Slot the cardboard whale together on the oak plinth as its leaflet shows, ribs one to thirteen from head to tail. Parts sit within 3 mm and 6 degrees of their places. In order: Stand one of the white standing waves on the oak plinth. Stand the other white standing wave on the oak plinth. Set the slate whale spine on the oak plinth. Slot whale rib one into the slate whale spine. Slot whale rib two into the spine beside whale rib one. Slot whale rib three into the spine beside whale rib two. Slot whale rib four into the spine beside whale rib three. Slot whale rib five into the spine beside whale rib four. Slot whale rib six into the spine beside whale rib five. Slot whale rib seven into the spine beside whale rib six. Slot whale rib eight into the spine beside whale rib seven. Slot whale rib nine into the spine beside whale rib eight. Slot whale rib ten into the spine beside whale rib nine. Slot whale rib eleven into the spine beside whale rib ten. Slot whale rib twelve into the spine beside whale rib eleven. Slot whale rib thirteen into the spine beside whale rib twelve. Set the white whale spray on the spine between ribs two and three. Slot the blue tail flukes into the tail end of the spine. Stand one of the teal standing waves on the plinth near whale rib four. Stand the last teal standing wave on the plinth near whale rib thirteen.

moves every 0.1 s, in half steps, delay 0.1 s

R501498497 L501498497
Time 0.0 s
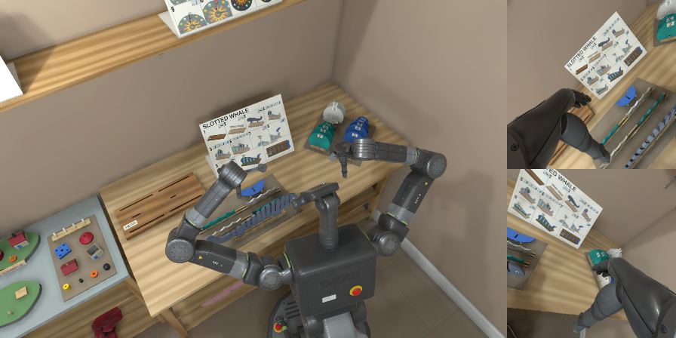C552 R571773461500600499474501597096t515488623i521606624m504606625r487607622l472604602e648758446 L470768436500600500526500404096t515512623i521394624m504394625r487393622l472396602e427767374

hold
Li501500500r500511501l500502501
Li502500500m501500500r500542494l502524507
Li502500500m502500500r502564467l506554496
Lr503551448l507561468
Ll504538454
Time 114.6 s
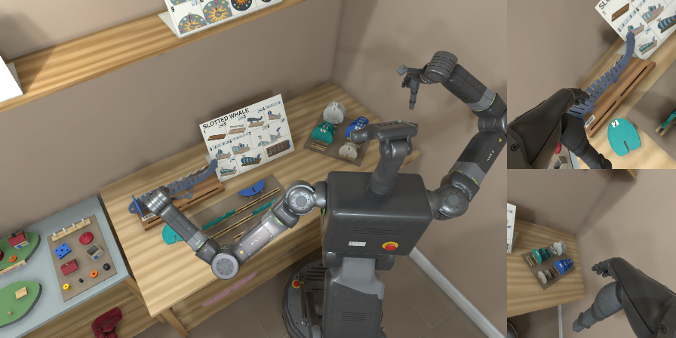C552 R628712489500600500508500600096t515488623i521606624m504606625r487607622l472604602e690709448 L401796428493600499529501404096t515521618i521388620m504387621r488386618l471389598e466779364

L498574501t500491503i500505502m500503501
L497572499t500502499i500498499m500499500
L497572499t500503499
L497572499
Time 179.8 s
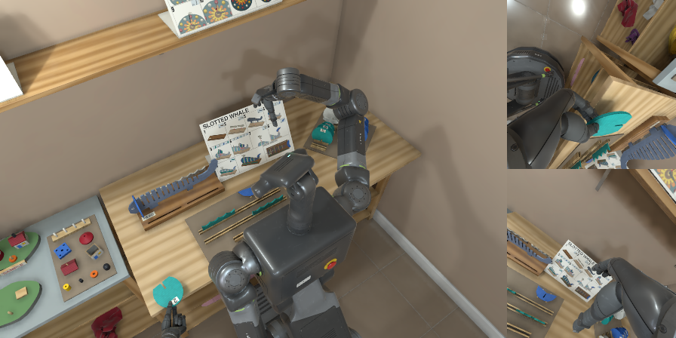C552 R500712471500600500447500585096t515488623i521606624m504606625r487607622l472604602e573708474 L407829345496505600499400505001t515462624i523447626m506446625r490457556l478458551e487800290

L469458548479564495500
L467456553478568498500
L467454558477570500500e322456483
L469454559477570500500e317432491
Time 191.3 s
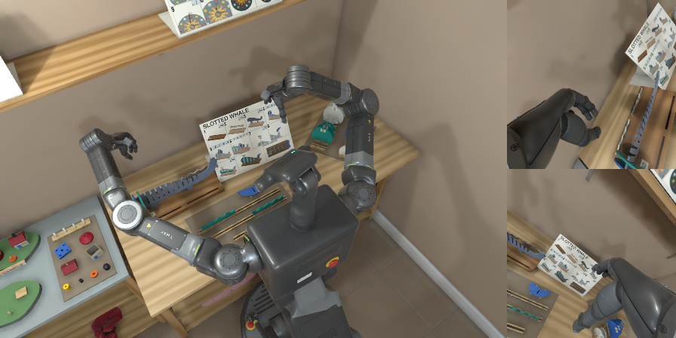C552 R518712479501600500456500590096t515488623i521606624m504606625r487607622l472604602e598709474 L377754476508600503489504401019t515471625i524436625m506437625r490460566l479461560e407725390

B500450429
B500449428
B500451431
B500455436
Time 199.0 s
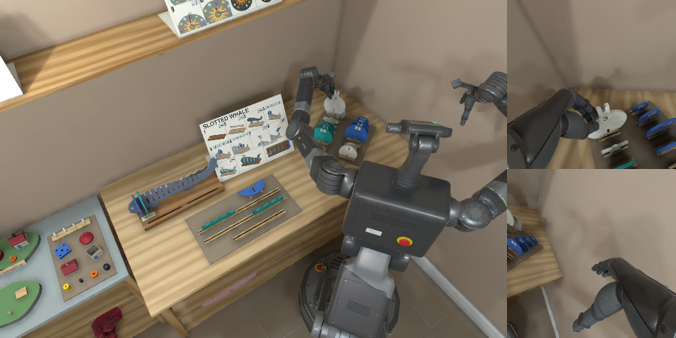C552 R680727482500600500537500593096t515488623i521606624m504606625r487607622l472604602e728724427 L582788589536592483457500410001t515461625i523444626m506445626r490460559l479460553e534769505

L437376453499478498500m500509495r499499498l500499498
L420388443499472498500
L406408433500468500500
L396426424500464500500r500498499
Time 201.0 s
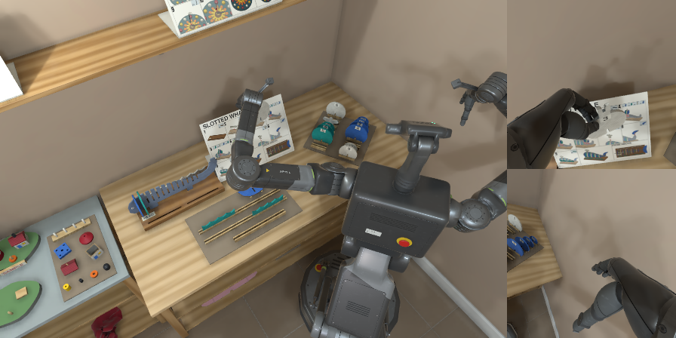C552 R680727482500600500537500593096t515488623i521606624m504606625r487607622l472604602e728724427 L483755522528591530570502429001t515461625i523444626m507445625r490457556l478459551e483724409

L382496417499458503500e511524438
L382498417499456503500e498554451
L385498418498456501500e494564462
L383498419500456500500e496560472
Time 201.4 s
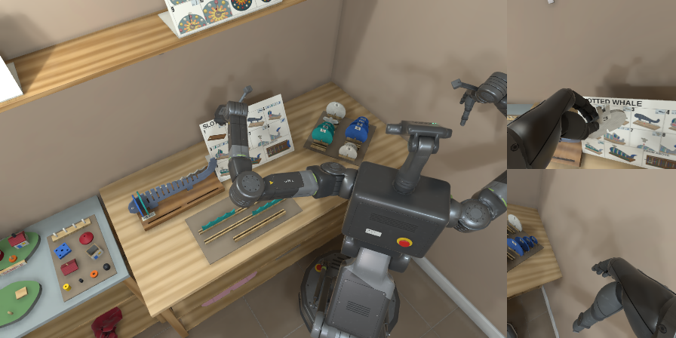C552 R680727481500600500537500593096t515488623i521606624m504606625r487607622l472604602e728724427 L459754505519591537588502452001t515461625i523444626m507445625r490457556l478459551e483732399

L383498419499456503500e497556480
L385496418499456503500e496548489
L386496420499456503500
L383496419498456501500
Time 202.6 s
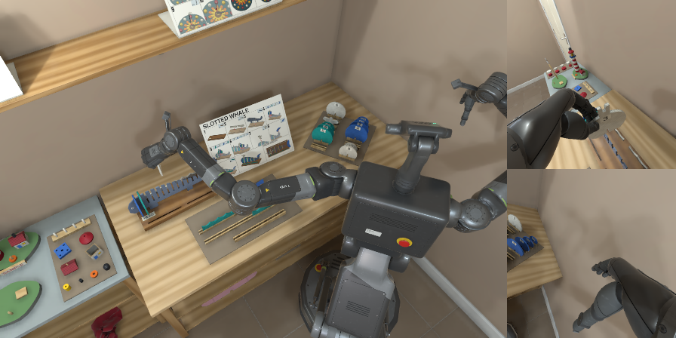C552 R680727481500600500537500593096t515488623i521606624m504606625r487607622l472604602e728724427 L387757456483591537593502538001t515461625i523444625m506446625r490457556l478459551e480737406

L426554451499472503500
L454570470499480503500
L479572489
L496560500
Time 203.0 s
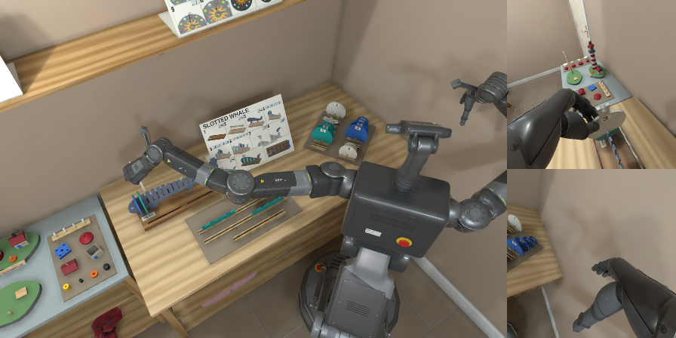C552 R680727482500600500537500593096t515488623i521606624m504606625r487607622l472604602e728724427 L373766447477591534585502552001t515461625i523444625m506446625r490457556l478459551e477740413

L503542503
L505524502
hold
hold
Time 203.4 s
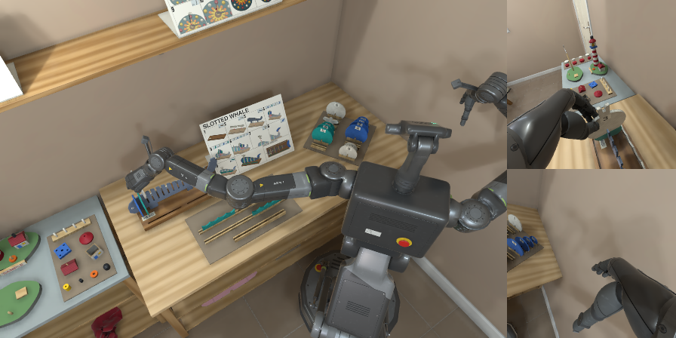C552 R680727481500600500537500593096t515488623i521606624m504606625r487607622l472604602e728724427 L372777446476591533584503554001t515461625i523444625m506446625r490457556l478459551e477746412

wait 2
Lt500485495i499506498
L504496505
L505496507
hold
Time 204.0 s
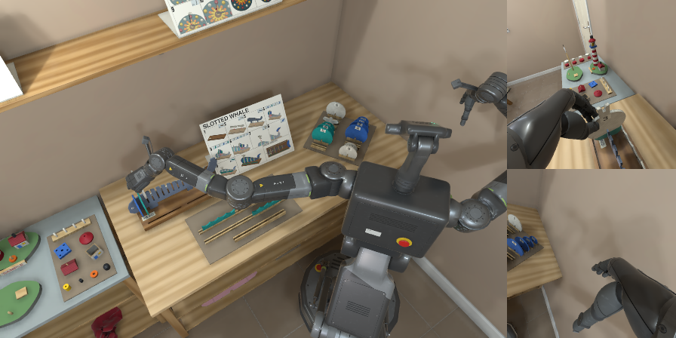C552 R680727481500600500537500593096t515488623i521606624m504606625r487607622l472604602e728724427 L372777447476591533584503554001t515461625i523444626m506446625r490457556l478459551e477746412

hold
hold
L503500501500508500500
L501504502501514497500
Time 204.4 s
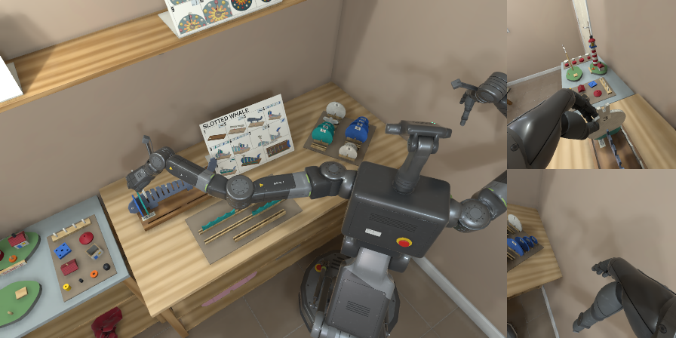C552 R680727482500600500537500593096t515488623i521606624m504606625r487607622l472604602e728724427 L372777447476591533585503552001t515461625i523444626m506446625r490457556l478459551e477746412

L500514500
L501520502
L503516503
hold
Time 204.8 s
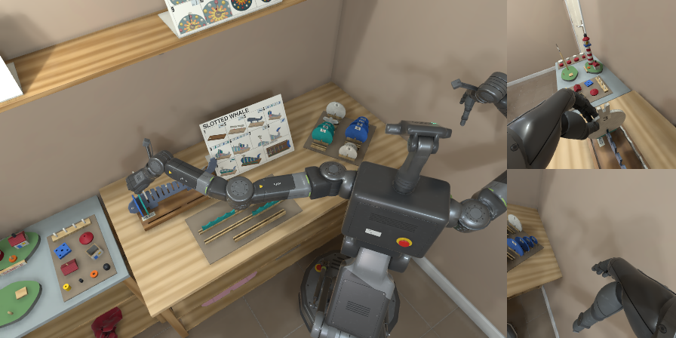C552 R680727482500600500537500593096t515488623i521606624m504606625r487607622l472604602e728724427 L372780448479591535588501548001t515461625i523444626m506446625r490457556l478459551e477748412

hold
hold
L503518501
L503538501
L503550501
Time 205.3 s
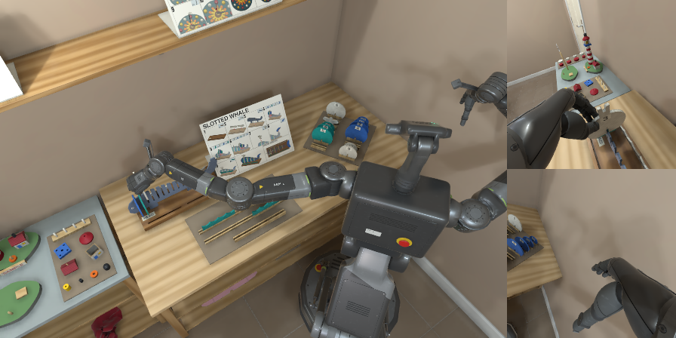C552 R680727482500600500537500593096t515488623i521606624m504606625r487607622l472604602e728724427 L372783448479591535588501548001t515461625i523444626m506446625r490457556l478459551e477750412

L504548500
L504548500
L504548500
L504548499
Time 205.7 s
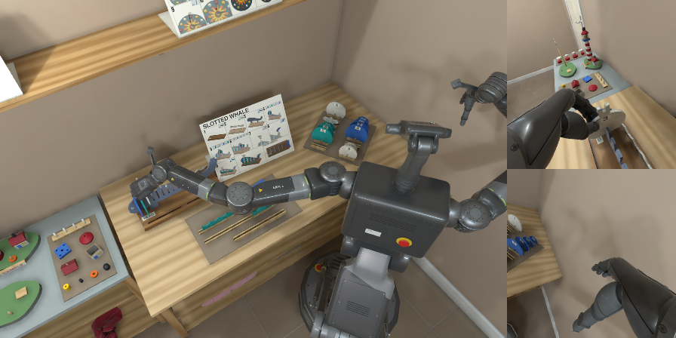C552 R680727482500600500537500593096t515488623i521606624m504606625r487607622l472604602e728724427 L372793448479591535588502548001t515461625i523444626m506446625r490457556l478459551e477756411

L504546500e501520502
L504536499e499510503
L503522501e501508504
L502508499
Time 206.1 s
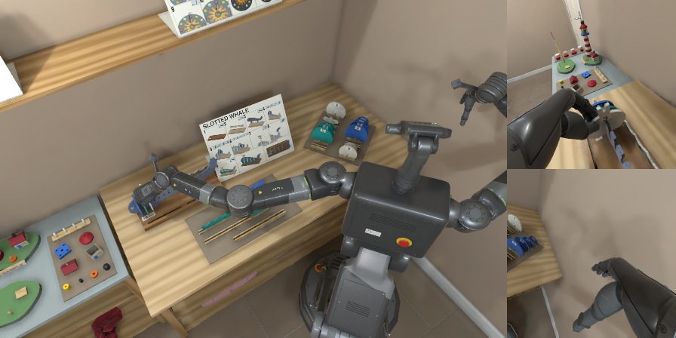C552 R680727482500600500537500593096t515488623i521606624m504606625r487607622l472604602e728724427 L372802447479591535588502548001t515461625i523444626m506446625r490457556l478459551e477759411

hold
hold
L505496502
Lm499510494
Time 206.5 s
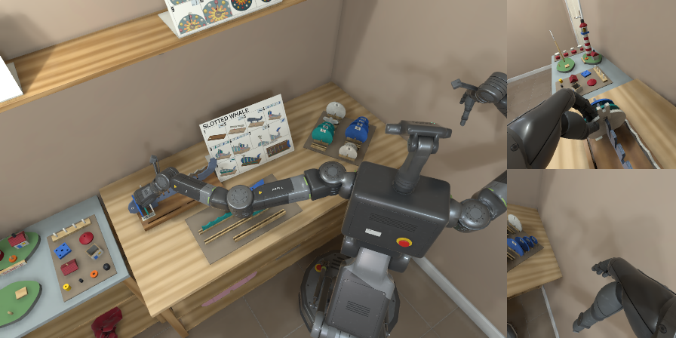C552 R680727482500600500537500593096t515488623i521606624m504606625r487607622l472604602e728724427 L372803447479591535588502548001t515461625i523444626m506446625r490457556l478459551e477759411

hold
hold
L503494501t500492498i500503499m499505498
L504490500t500499500i500499500m500500501
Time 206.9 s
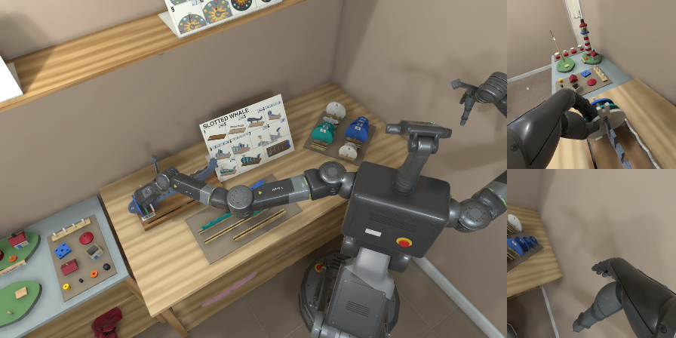C552 R680727482500600500537500593096t515488623i521606624m504606625r487607622l472604602e728724427 L372803447479591535588501548001t515462625i524444626m506446625r490457556l478459551e477759411

L507482502t500501500m500499500
L508474503t500501500i500498500m500498500
L510466503t500502499i500498499m500498499
L513460499t500502500i500497500m500497500
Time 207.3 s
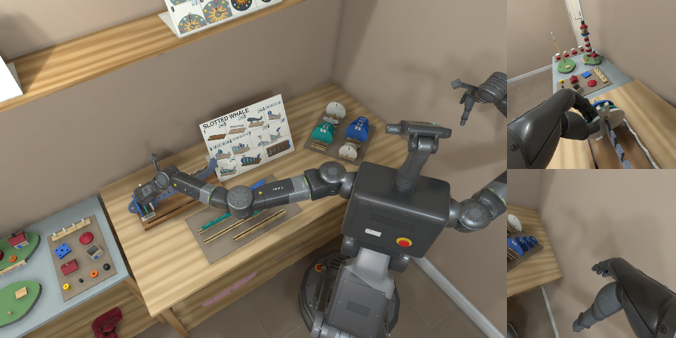C552 R680727482500600500537500593096t515488623i521606624m504606625r487607622l472604602e728724427 L373799448479591535588502548006t515463625i524442626m506444625r490457556l478459551e478757409

L515456501500502500500t500508499i500492500m500492500r500502504l500500502
L524454508500506500500m500493500r500501504l500501503
L552448523500516500500t500505499i500497500r500502507l501502506
L585446538500526500500
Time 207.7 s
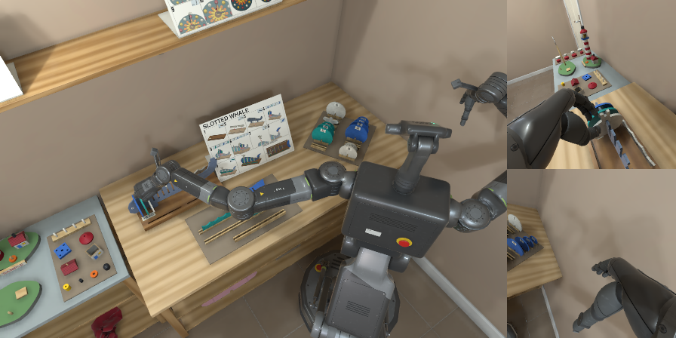C552 R680727482500600500537500593096t515488623i521606624m504606625r487607622l472604602e728724427 L378791449481591536590502544020t515470624i524434626m506436625r490459560l478460554e479754404

L612452551500536500500r500500503l500500503
L625462557500540500500r500500502l500500502
L631474561500542500500r500500502l500500502
L633482562501542497500
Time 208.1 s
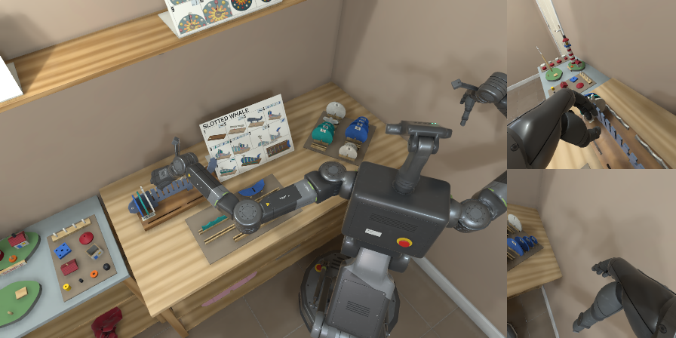C552 R680727481500600500537500593096t515488623i521606624m504606625r487607622l472604602e728724427 L401783459489591539598503521020t515471624i524436626m506436625r490459564l478460558e485753389

L631490563501542497500r500500502e522550468
L626492561501542497500e513596495
Re500500500 L626492561499542498500e508614516
L629492562499542498500e507594523
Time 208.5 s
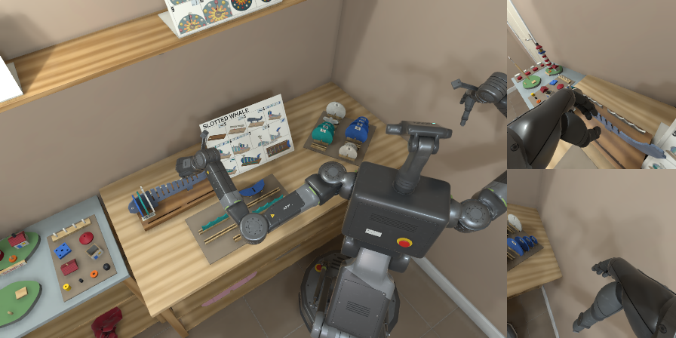C552 R680727481500600500537500593096t515488623i521606624m504606625r487607622l472604602e728724427 L426781471501591541600502494020t515471624i524436626m506436625r490459566l478460559e488767386

L632494565499542498500e506558515
L634492564502542499500e502528512
L634492564499544498500e497514510
L634494564499544498500e492508518
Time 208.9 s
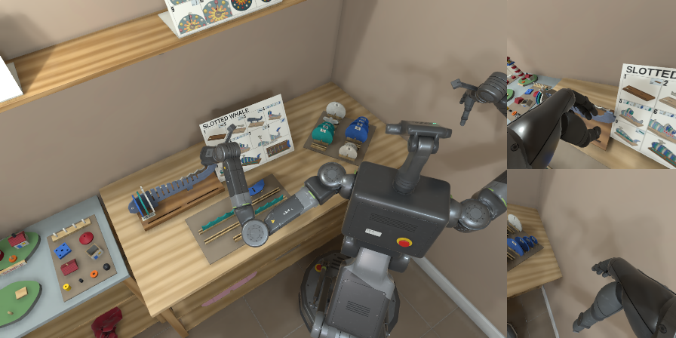C552 R680727482500600500537500593096t515488623i521606624m504606625r487607622l472604602e728724427 L452780483512591539594502466020t515471624i524436626m506436625r490459566l478460559e489774389

L633494567499544498500e486504525
L633494567499542498500e481502535
L634494564499542498500
L635492566501542497500
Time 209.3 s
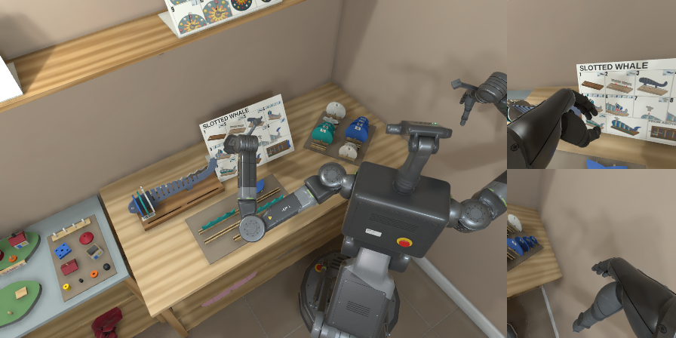C552 R680727482500600500537500593096t515488623i521606624m504606625r487607622l472604602e728724427 L475780494521592534583501444020t515471624i524436626m506436625r490459566l478460559e487775393

L635492566502544499500
L634494564500544500500e470484574
L633494562499542498500e472480588
L634494564499542498500e473476596
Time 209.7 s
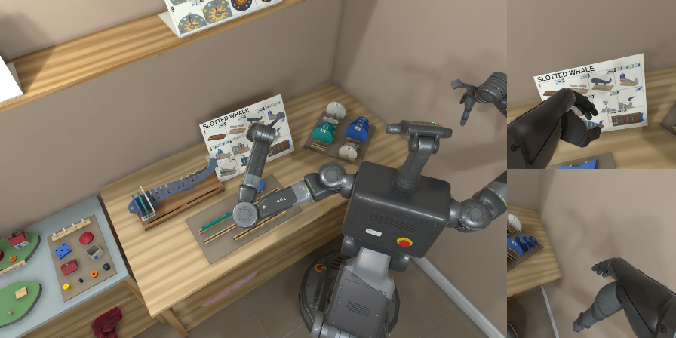C552 R680727481500600500537500593096t515488623i521606624m504606625r487607622l472604602e728724427 L505779507532591525560501420020t515471624i524436626m506436625r490459566l478460559e480771409

L635492566500542500500e476464606
L635492566500542500500e481460612
L635492566500542500500e491456621
L634496564500540500500
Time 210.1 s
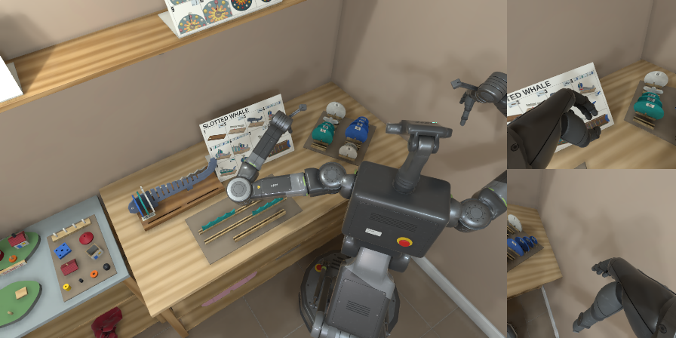C552 R680727482500600500537500593096t515488623i521606624m504606625r487607622l472604602e728724427 L531778520537592514535500406020t515471624i524436626m506436625r490459566l478460559e476763432

L636492564502542499500
L633494562501540497500
L634494564501542497500
L634496564500540500500
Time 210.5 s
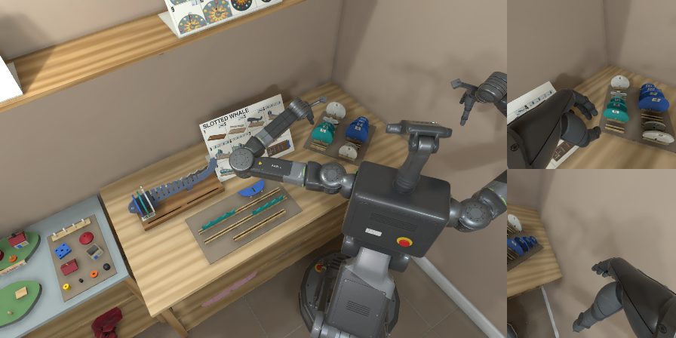C552 R680727482500600500537500593096t515488623i521606624m504606625r487607622l472604602e728724427 L557777532541591503508500400020t515471624i524436626m506436625r490459566l478460559e480752457

L636500564500542500500
L634504564502540499500
L632512565502540499500e580468608
L631522563502540499500e588474601
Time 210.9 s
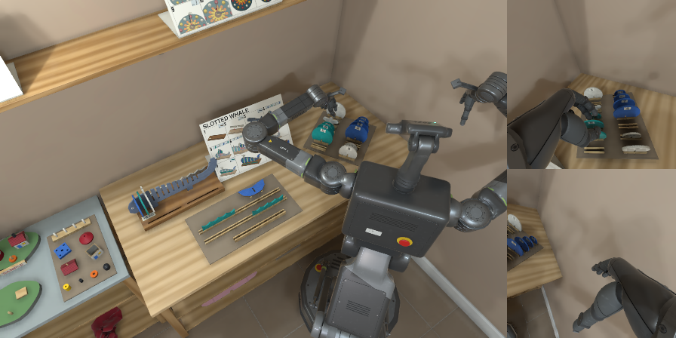C552 R680727482500600500537500593096t515488623i521606624m504606625r487607622l472604602e728723427 L584778544539592491479499402020t515471624i524436626m506436625r490459566l478460559e494745480

L625540559502538499500e595486592
L613564555502534499500
L582584539501524497500
L548598524501514497500
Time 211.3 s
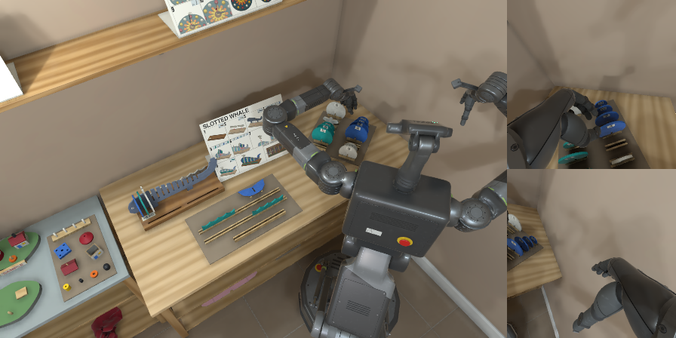C552 R681727482500600500537500593096t515488623i521606624m504606625r487607622l472604602e728724427 L606790554536591482457499410020t515471624i524436626m506436625r490459566l478460559e512745497

L517594511502506499500
L501578504e512526508
L497556499
L499538498
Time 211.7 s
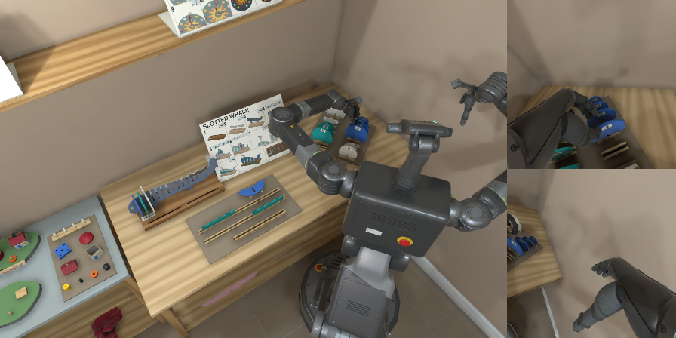C552 R680727482500600500537500593096t515488623i521606624m504606625r487607622l472604602e728723427 L609806555536591481454500411020t515471624i524436626m506436625r490459566l478460559e516751499

L499520498
hold
hold
hold
hold
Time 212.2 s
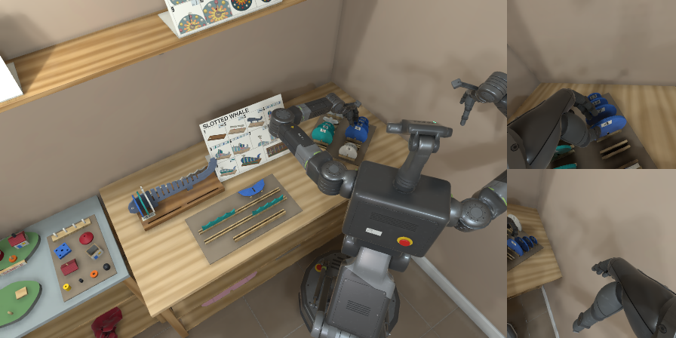C552 R680727482500600500537500593096t515488623i521606624m504606625r487607622l472604602e728724427 L608809556536591481454500411020t515471624i524436626m506436625r490459566l478460559e516752499

hold
hold
L499498496
L498498494
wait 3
